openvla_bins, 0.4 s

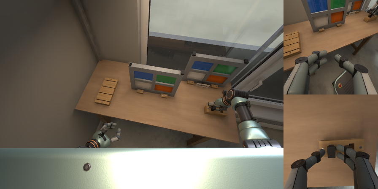R 496 88 876, 3 34 94, 98 19 -10, 28, tips 0 -23 145, 12 22 146, -12 22 147. L -142 187 708, 45 -26 85, 79 57 -24, 18, tips 0 18 145, 12 -17 146, -12 -17 146. Base. Head 0 61. Camera 1684, 0 -49 -87

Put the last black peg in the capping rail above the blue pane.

128 128 128 128 128 128 31 128 134 128 128 123 128 128 122 128 128 128 128 128 128 128 36 128 128 128 128 128 128 128 128 128 128 128 128 128 128
